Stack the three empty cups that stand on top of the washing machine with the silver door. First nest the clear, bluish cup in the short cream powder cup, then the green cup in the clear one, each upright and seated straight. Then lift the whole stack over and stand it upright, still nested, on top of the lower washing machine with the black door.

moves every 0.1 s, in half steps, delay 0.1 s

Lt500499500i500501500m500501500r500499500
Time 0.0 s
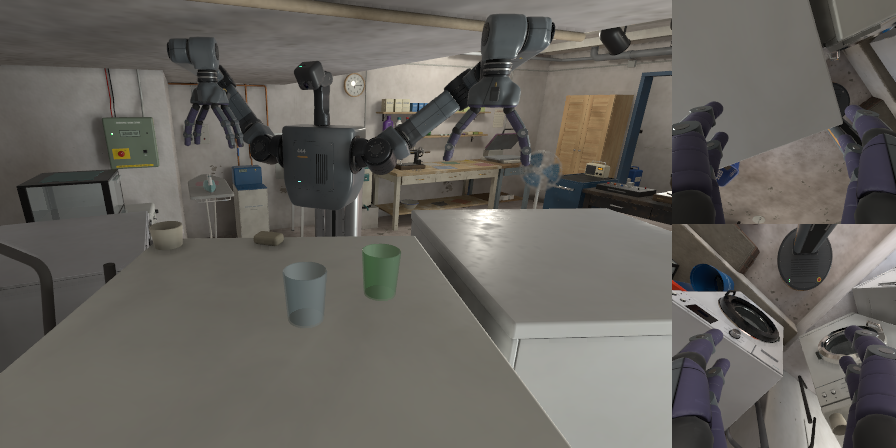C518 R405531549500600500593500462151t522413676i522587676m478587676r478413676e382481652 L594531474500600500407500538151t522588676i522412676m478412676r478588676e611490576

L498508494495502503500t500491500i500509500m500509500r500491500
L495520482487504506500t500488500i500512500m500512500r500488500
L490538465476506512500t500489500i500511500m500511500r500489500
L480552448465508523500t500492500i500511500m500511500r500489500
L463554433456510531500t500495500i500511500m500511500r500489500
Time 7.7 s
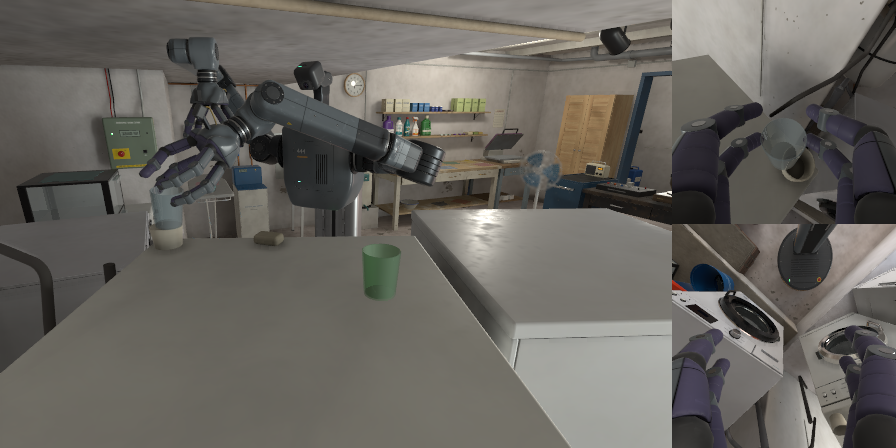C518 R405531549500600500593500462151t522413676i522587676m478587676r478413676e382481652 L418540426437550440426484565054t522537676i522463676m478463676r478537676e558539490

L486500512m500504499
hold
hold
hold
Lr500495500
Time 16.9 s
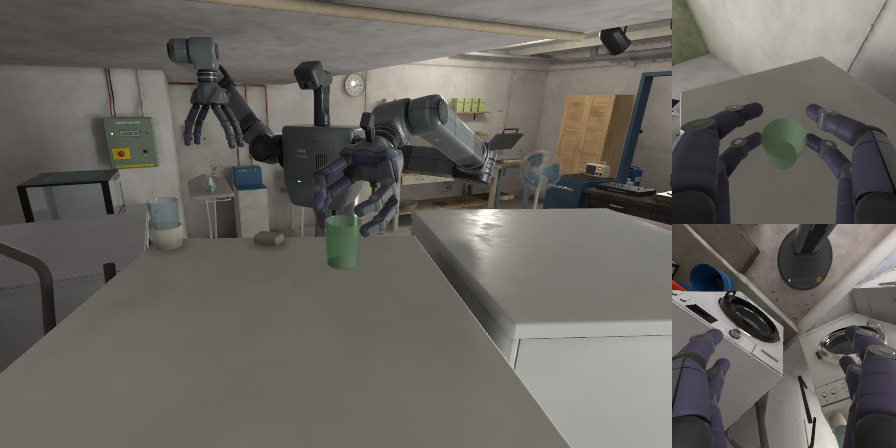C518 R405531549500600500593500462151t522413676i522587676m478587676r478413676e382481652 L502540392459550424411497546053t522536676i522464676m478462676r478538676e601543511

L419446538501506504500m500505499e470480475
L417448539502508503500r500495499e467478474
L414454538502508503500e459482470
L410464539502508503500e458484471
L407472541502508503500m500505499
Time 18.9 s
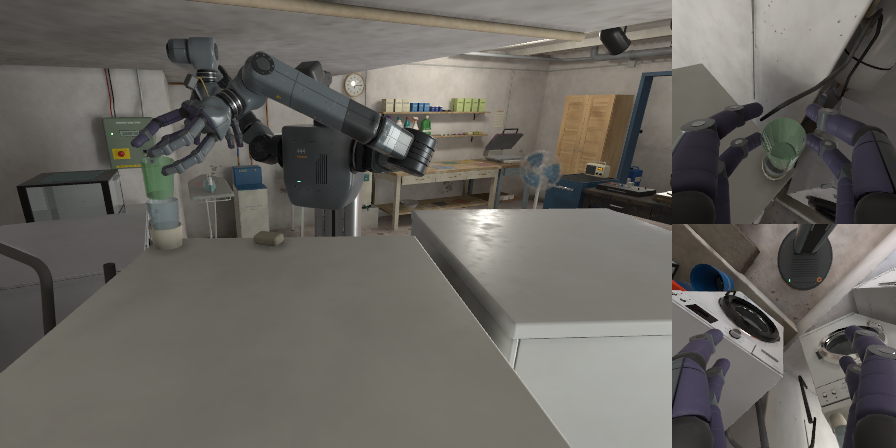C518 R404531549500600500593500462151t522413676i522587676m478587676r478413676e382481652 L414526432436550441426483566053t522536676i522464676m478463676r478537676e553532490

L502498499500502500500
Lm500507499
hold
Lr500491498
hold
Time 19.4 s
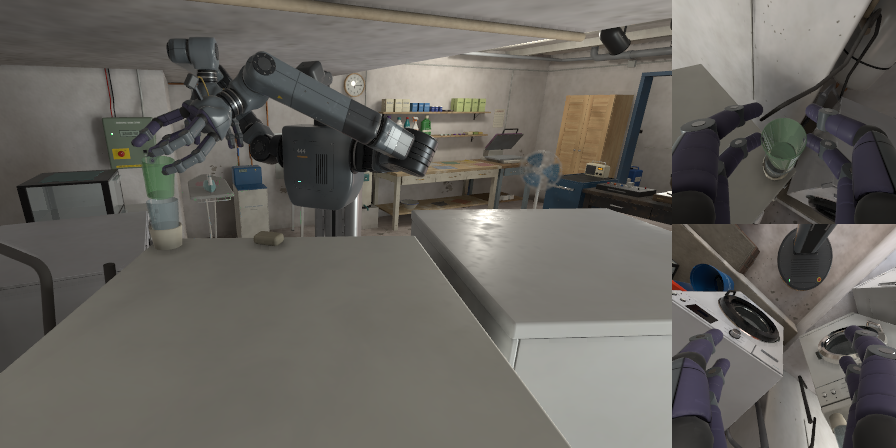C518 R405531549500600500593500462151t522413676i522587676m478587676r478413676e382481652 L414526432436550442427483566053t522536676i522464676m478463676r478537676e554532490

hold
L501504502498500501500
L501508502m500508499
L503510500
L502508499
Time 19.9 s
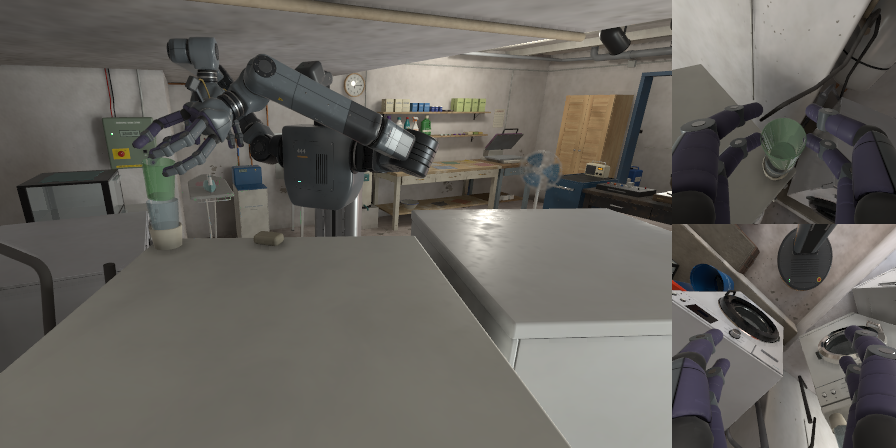C518 R405531549500600500593500462151t522413676i522587676m478587676r478413676e382481652 L414527432435549441427483566053t522536676i522464676m478463676r478537676e554532490

L503506498
L505504497
L505504497m500509499
L503504498
L500504500497500500500
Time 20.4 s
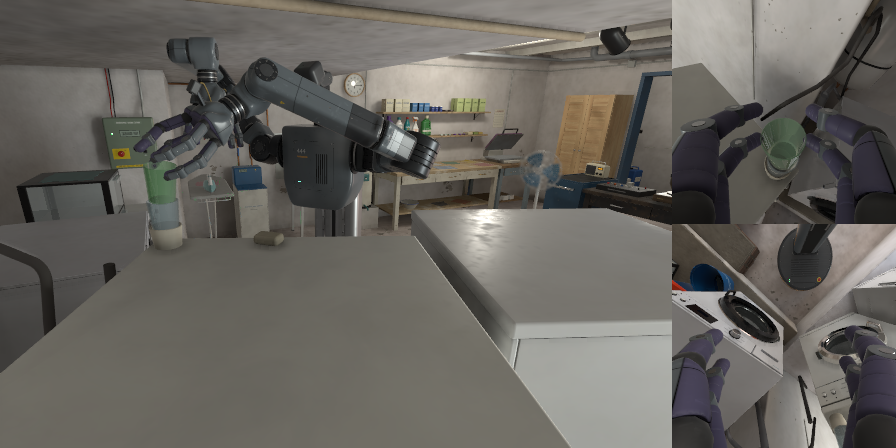C518 R405531549500600500593500462151t522413676i522587676m478587676r478413676e382481652 L415529431435549441427483566053t522536676i522464676m478463676r478537676e555533490

L498502504495500496500
L493502507494500492500m500509499
L490502510492500489500
L490502507490500490500r500491498
L491504509491500491500
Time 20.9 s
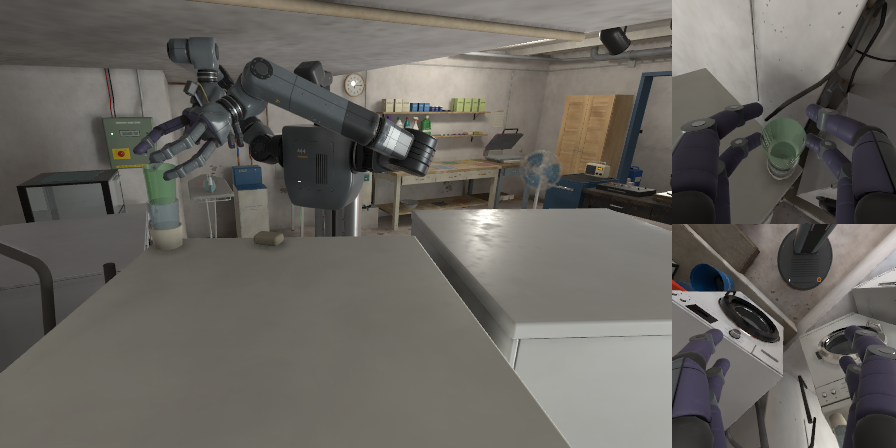C518 R405531549500600500593500462151t522413676i522587676m478587676r478413676e382481652 L414529433439549438426493567053t522536676i522464676m478463676r478537676e553531490

L491504509491500491500m500510498
L493506507493500493500
L495506503497500495500
L498506501
hold
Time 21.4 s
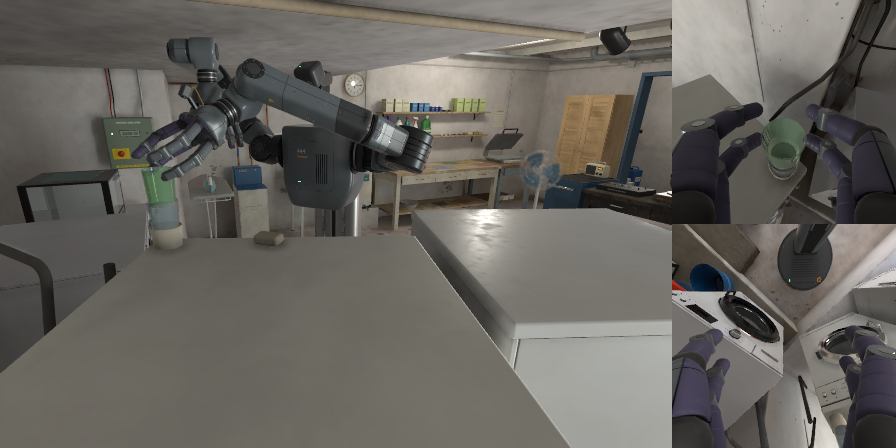C518 R405531549500600500593500462151t522413676i522587676m478587676r478413676e382481652 L412531434442549436426501567053t522536676i522464676m478463676r478537676e551530490

hold
Lm500510498
Lr500490498
Lt500504500i500496500m500506498r500494499
Lt500508500i500492500m500501499r500500499
Lt500508500m500499499r500501499
Lm500498499r500502499
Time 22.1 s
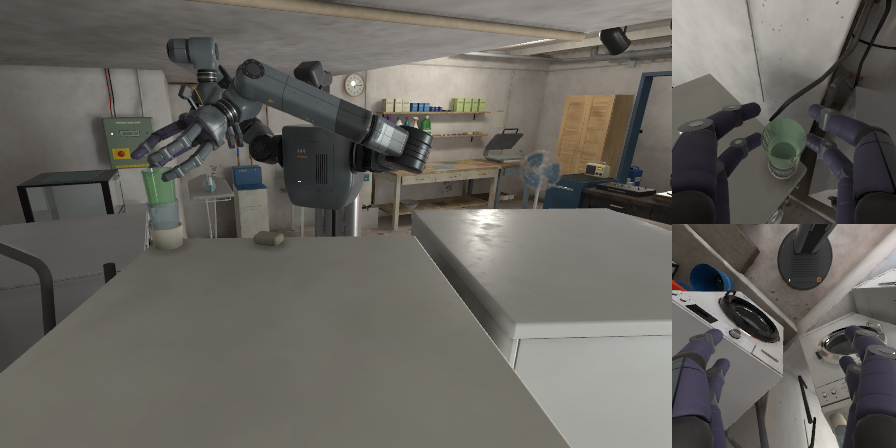C518 R405531549500600500593500462151t522413676i522587676m478587676r478413676e382481652 L412531434442550436426501567063t522541676i522459676m478462675r478538676e551530490

Lm500497500r500503500
Lm500497500r500504500
L500502500t500503500i500497500m500493501r500507501
L501514502498500501500t500506500i500493500m500490501r500510501
L502530503497502502500
L504552502496502505500
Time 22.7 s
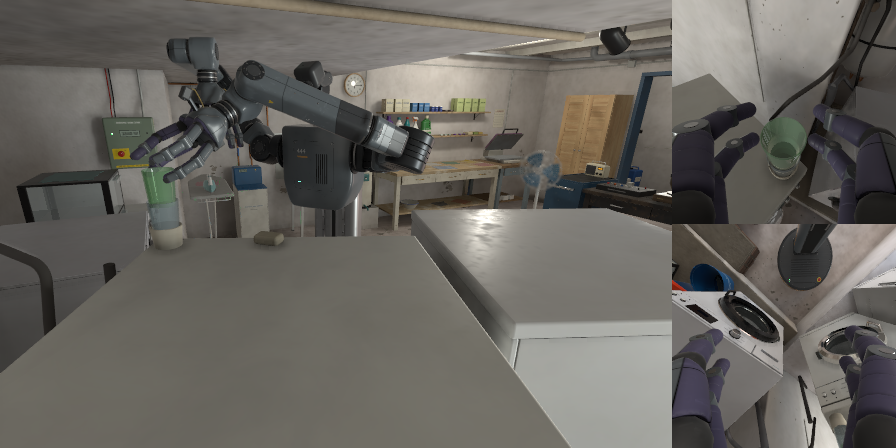C518 R405531549500600500593500462151t522413676i522587676m478587676r478413676e382481652 L412533435441549435426501568077t522548676i522452676m478453676r478547676e553532490

L507570503495504506500
L506582505493506507500
L506582505493506507500m500499500e531536503
L505580504495504506500e531532505
L503574505495504506500e522532504
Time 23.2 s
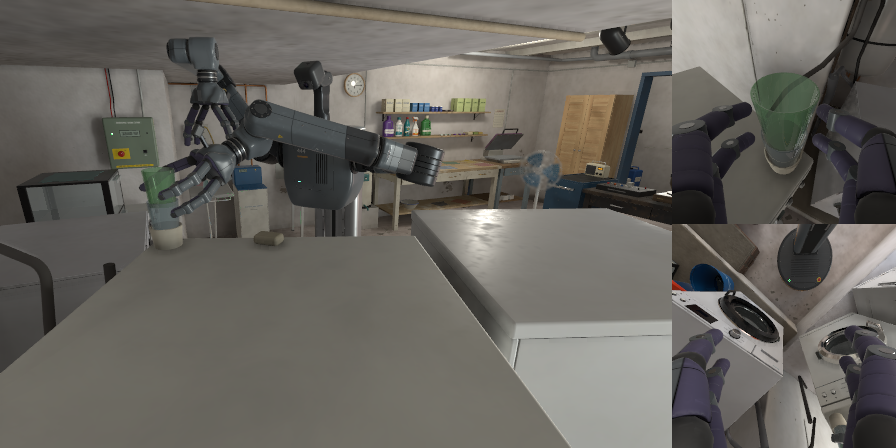C518 R405531549500600500593500462151t522413676i522587676m478587676r478413676e382481652 L413551435436542435429500570082t522550676i522450676m478450676r478550676e560540490

L502558506495504503500
L502536503497502502500
L503520500
hold
hold
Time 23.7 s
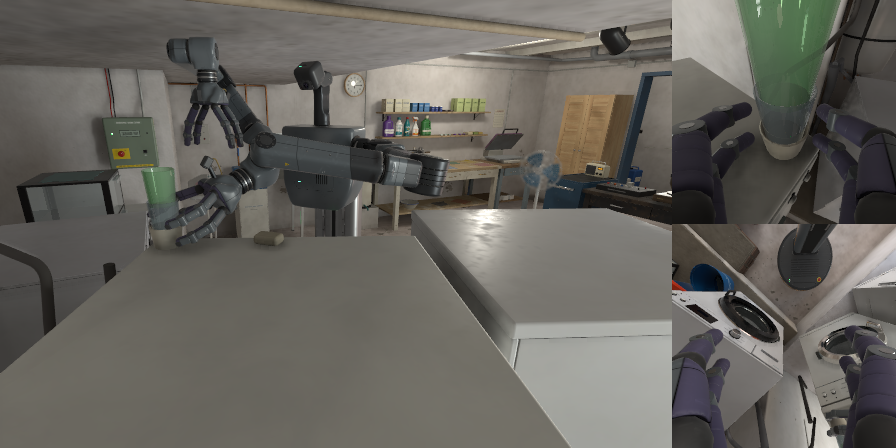C518 R405531549500600500593500462151t522413676i522587676m478587676r478413676e382481652 L414565436433538436430500572082t522550676i522450676m478450676r478550676e564546491

Lt500496500i500504500m500504500r500496500
Lt500488500i500512500m500512500r500488500
Lt500488500i500512500
Lt500489500i500512500m500512500r500488500
Lt500497499i500505499m500505499r500495499
Lt500497500i500502500m500503500r500497500
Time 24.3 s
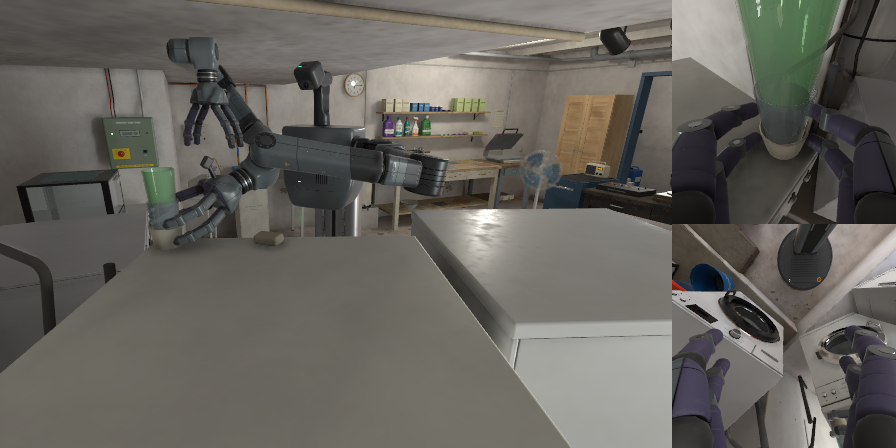C518 R405531549500600500593500462151t522413676i522587676m478587676r478413676e382481652 L414565436433538436430500572056t522537676i522462676m478462676r478538676e564546491

L498496501t500498499i500503499m500503499r500497499
L493484505498502501500t500494499i500507499m500508498r500492498
L486470512t500492498i500512498m500512497r500487497
L468460527500506500500i500511498m500512497
L447458542500508500500m500511498
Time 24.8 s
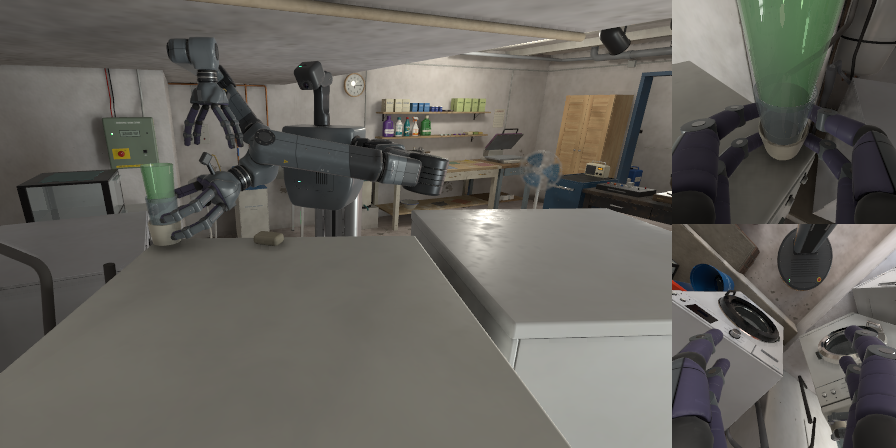C518 R405531549500600500593500462151t522413676i522587676m478587676r478413676e382481652 L413562437433537436431500573050t522534675i522465675m478465675r478536675e562545491

L430474554500510500500t500495499i500508498m500509498r500490498
L419492562500512500500t500496499i500507499m500508499r500491498
L416500564500512500500i500506499m500507499e437490493
L420502564500512500500t500497499i500505499r500492498
L421504565500512500500m500507499r500492499
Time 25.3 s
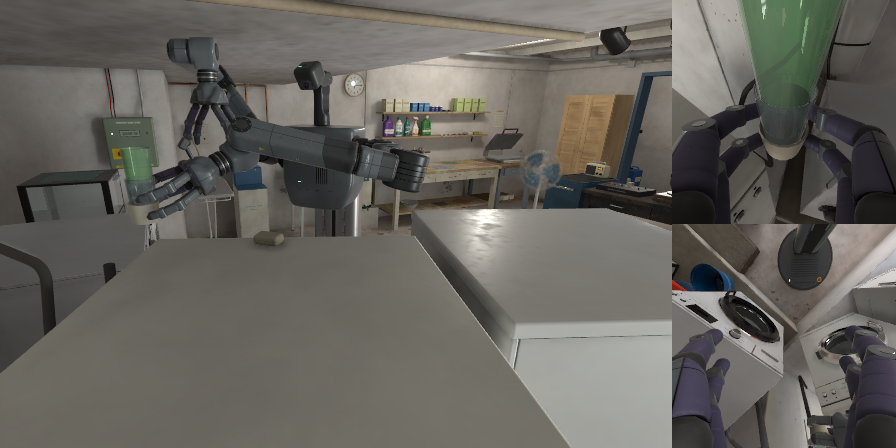C518 R404531549500600500593500462151t522413676i522587676m478587676r478413676e382481652 L391556454426538444440500580049t522534675i522465675m478465675r478536675e544542488

L420506564501512502500t500497500
L420512564501512502500
L422518562498512501500
L422522562498512501500
L422528562500512500500t500498499i500503499m500505499r500494498
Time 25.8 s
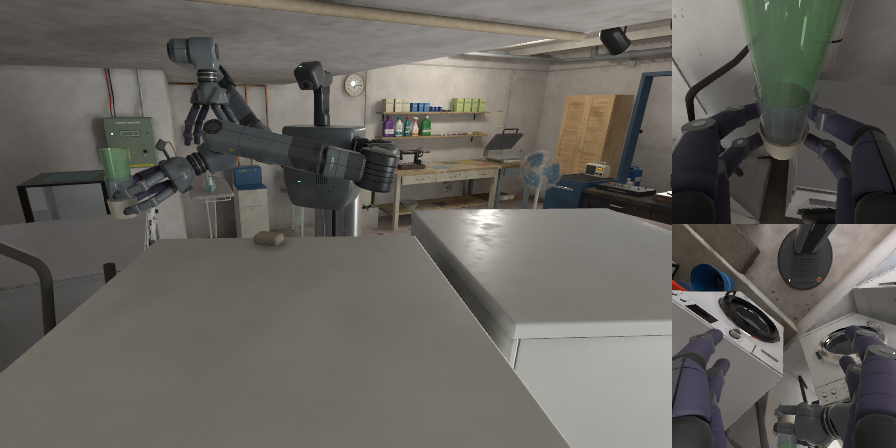C518 R405531549500600500593500462151t522413676i522587676m478587676r478413676e382481652 L371559471421537452448500585049t522534676i522465675m478465675r478536676e528543489

L423534561500512500500i500502500m500504500r500495499
L427538559500512500500t500499500i500501500m500503500r500496499
L428540558500512500500t500498500i500503500m500505499r500494499
L427542559500512503500t500497500i500506499m500507499r500492499
L427542559500510503500
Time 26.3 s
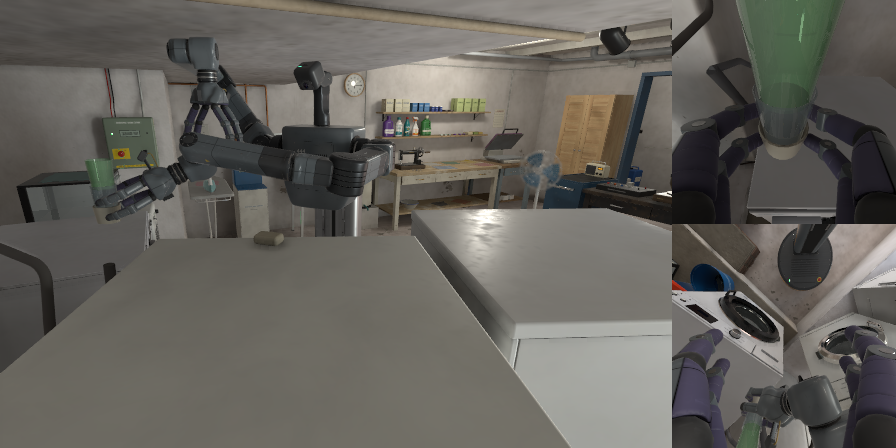C518 R405531549500600500593500462151t522413676i522587676m478587676r478413676e382481652 L349569488416538461458500591051t522534676i522464675m478464676r478536676e509547495

L427542559500510500500i500505499m500506499r500493499
L427544556500512500500t500498499i500503499m500504499r500495499
L429544555500512500500t500499499i500501499m500503499r500497499
L434546552500510500500t500500499i500501500m500502500
L442550546498508501500
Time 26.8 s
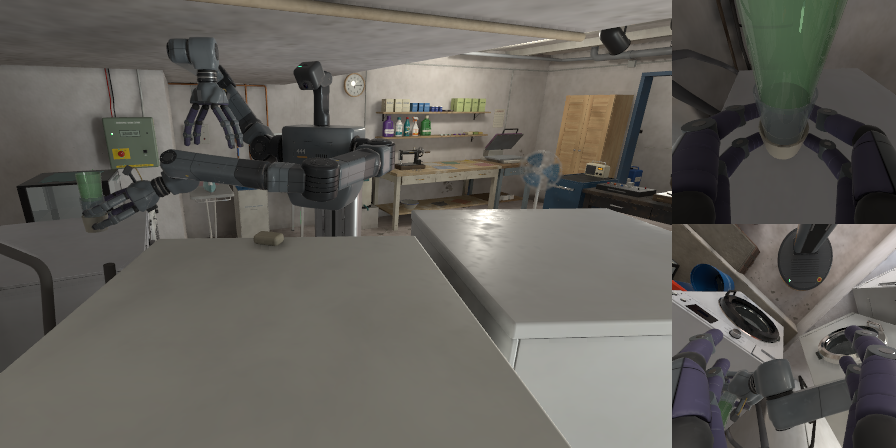C518 R404531549500600500593500462151t522413676i522587676m478587676r478413676e382481652 L328581505412538470468500595050t522534675i522465675m478465676r478536676e491553505

L460542533500506503500t500496500i500506500m500507499r500492499
L478530521501504502500t500493499i500510498m500511497r500489498
L492516506i500510498m500512497r500488498
Lt500495499i500507498m500509498r500491498
Lt500497499i500504499m500505499r500494499
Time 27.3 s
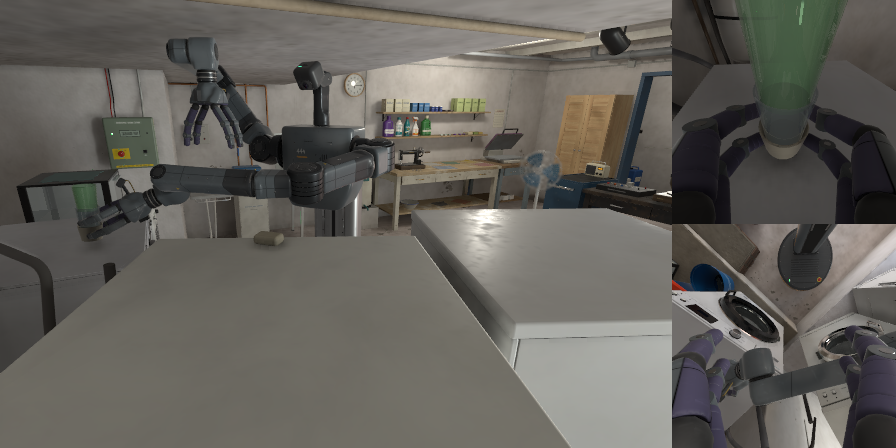C518 R404531549500600500593500462151t522413676i522587676m478587676r478413676e382481652 L318591513411537474472500596048t522534675i522466675m478465676r478536676e482557513

Lt500499500i500502500m500503499r500496499
Li500501500m500502500r500497500
L501502502t500499500i500501500
L500512500502502496500t500499500
L498522497504500492500
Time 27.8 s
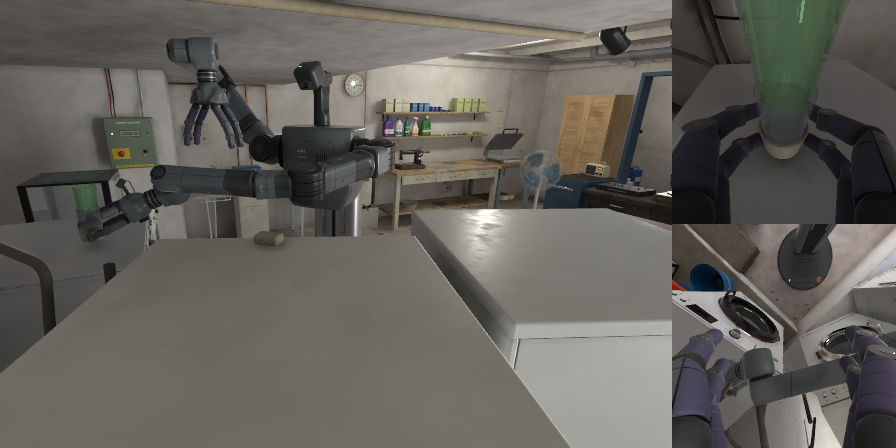C518 R404531549500600500593500462151t522413676i522587676m478587676r478413676e382481652 L318591513411537474472500596050t522534676i522465675m478464676r478536676e482557513

L498522497503500493500i500501500r500497499
L498518501t500499500
L500510500502500499500m500502499r500498499
Li500501500
hold
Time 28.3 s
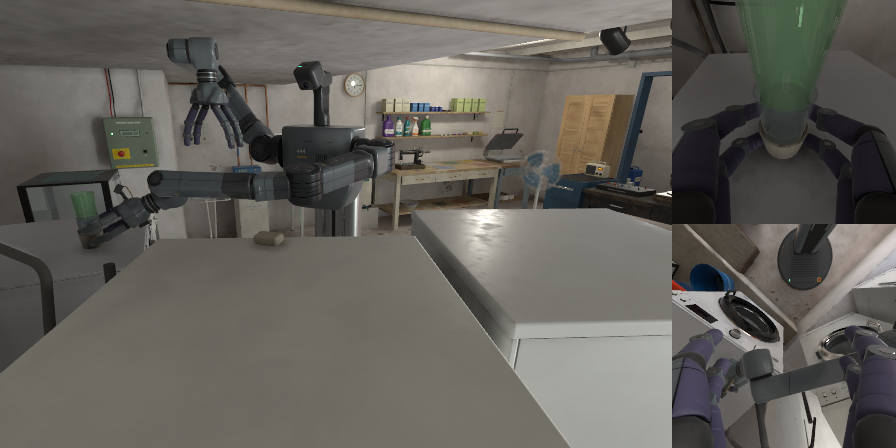C518 R404531549500600500593500462151t522413676i522587676m478587676r478413676e382481652 L317597513413542476473499596051t522535676i522465676m478464676r478536676e480558515

Lr500497500
Li500502500m500503500r500496500
Li500503499
Li500501500m500502500r500498500
Lt500501500i500499500m500500499r500501500
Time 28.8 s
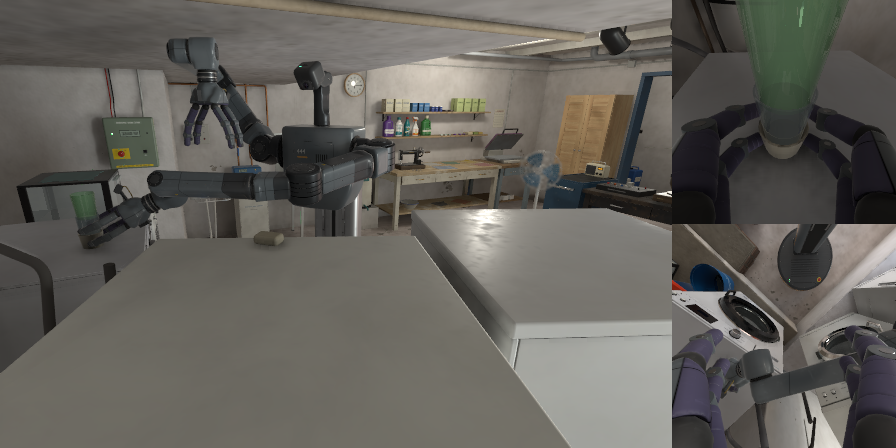C518 R405531549500600500593500462151t522413676i522587676m478587676r478413676e382481652 L317596513413542476473498596050t522535676i522465675m478464676r478536676e480558515

Lt500502500i500498500m500498500r500502500
Lt500503500i500497500m500497500r500503500
Lt500504500i500496500m500496500r500504499
Lt500509500i500491500m500491500r500509500
Lm500493500r500507500
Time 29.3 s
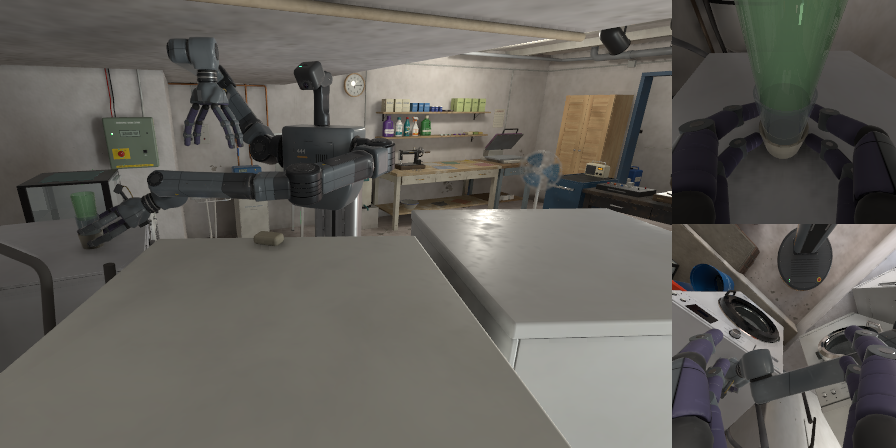C518 R405531549500600500593500462151t522413676i522587676m478587676r478413676e382481652 L317596513413542476473498596058t522538676i522461676m478461676r478540676e480558515

Lt500506500
hold
hold
L508500501t500508500i500492500m500492500r500508500
L521498505m500491500
L536494509499500498500t500507500
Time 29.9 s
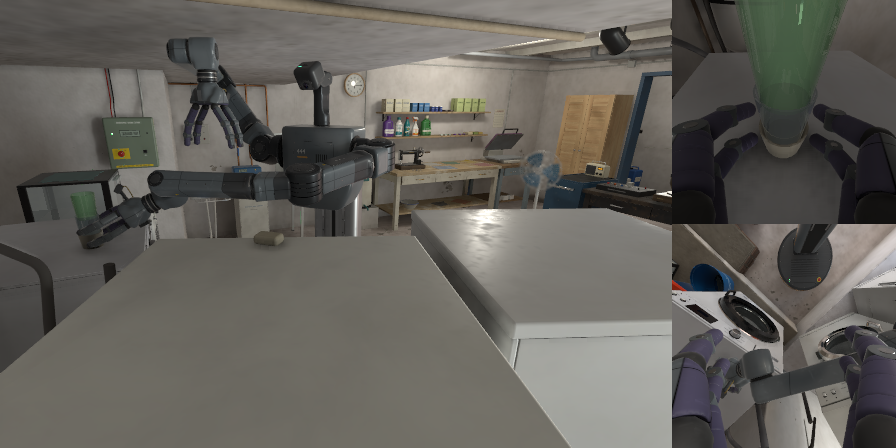C518 R405531549500600500593500462151t522413676i522587676m478587676r478413676e382481652 L318596513413542476473498596074t522547676i522453676m478454676r478547676e481558514

L549488514i500497500
L559484517
L561480518
L561474518500500500500e549488465
L560468519e549484468
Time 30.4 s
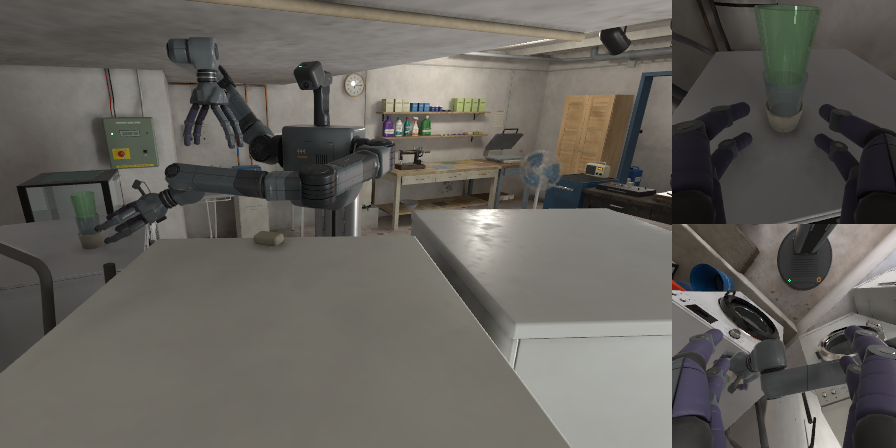C518 R405531549500600500593500462151t522413676i522587676m478587676r478413676e382481652 L333592517413542476473499596087t522553676i522447676m478447676r478553676e495556503

L551470518e539484475
L538478512
L522486507
hold
hold
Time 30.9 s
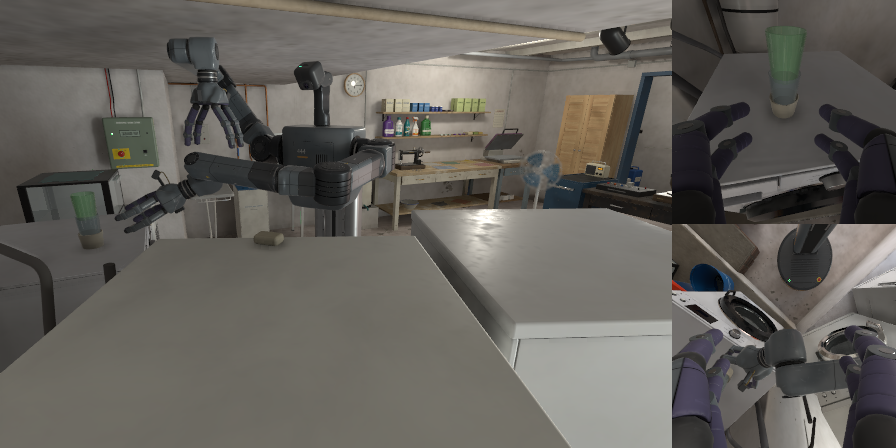C518 R405531549500600500593500462151t522413676i522587676m478587676r478413676e382481652 L344586520413542475473499596087t522553676i522447676m478447676r478553676e501554499

L500500500
hold
hold
hold
hold
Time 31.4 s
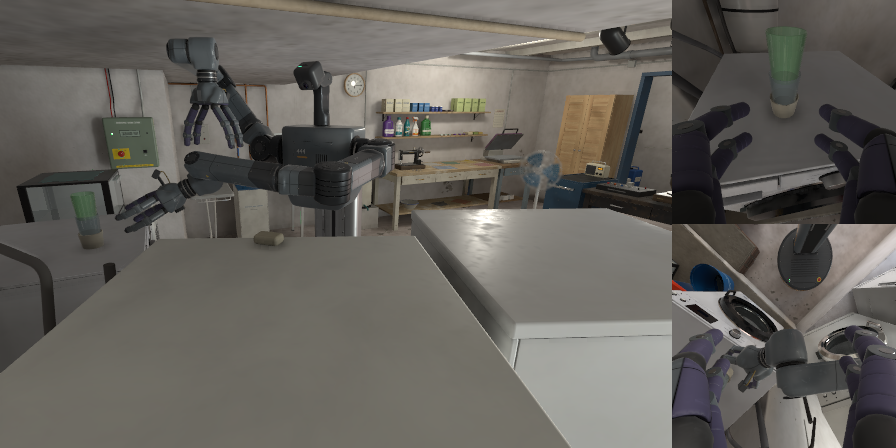C518 R405531549500600500593500462151t522413676i522587676m478587676r478413676e382481652 L344586520413542476473499596087t522553676i522447676m478447676r478553676e501554499

hold
hold
hold
hold
hold
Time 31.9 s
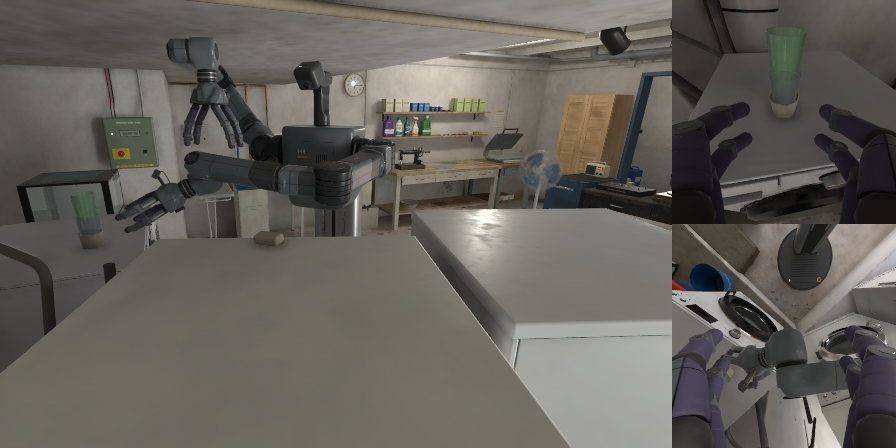C518 R405531549500600500593500462151t522413676i522587676m478587676r478413676e382481652 L344586520413542476473499596087t522553676i522447676m478447676r478553676e501554499

hold
hold
hold
hold
hold
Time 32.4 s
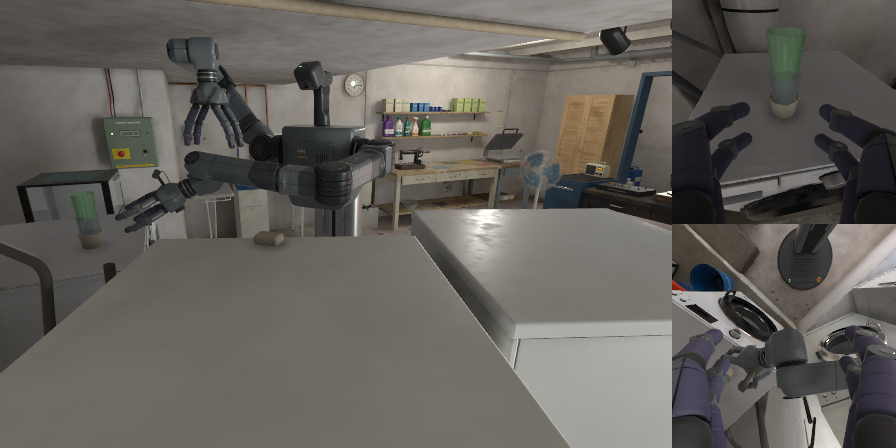C518 R405531549500600500593500462151t522413676i522587676m478587676r478413676e382481652 L344586520413542476473499596087t522553676i522447676m478447676r478553676e501554499

done
